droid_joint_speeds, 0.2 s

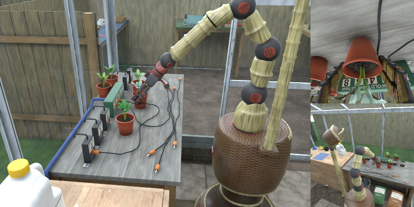R joints 3 -6 32 109 -31 10 37, 630 -50 69, 59 -11 -80, 18 98 -1, 82. Torso joints 60. Base. Camera 343 1242 691, 13 -88 -45, -99 -15 0

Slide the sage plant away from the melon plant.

[-0.12, -0.10, 0.15, -0.07, -0.15, 0.05, 0.24, 0.39, 0.000, 0.000, 0.000, 0.00]
